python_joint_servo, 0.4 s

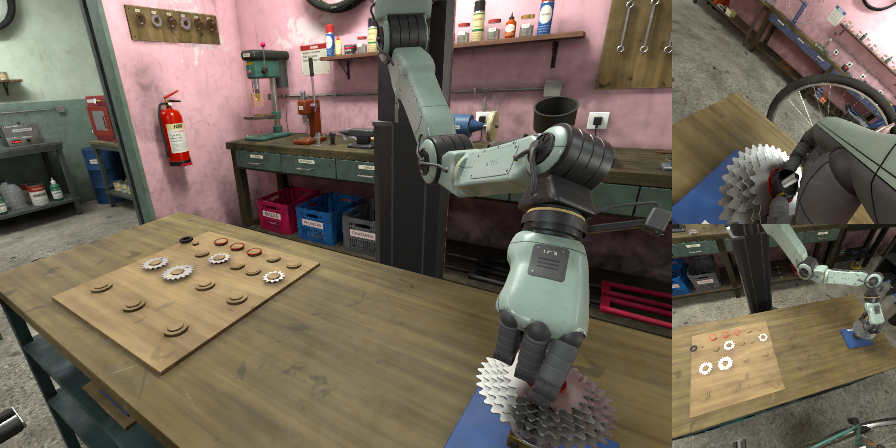R joints -30 45 63 -25 -79 38, 772 309 119, 1 -4 -100, 98 -18 2, 20, tips 23 29 129, 23 83 131, 8 53 80, -14 51 71. Torso joints 645. Base. Camera 1150 226 450, -86 -36 -37, -36 93 -5
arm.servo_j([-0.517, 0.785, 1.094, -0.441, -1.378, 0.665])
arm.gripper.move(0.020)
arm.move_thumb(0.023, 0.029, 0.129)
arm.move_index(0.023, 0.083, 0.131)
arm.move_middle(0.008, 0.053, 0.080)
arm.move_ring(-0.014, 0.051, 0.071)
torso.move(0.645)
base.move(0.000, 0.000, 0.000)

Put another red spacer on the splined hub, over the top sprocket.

arm.servo_j([-0.517, 0.786, 1.085, -0.441, -1.373, 0.667])
arm.gripper.move(0.019)
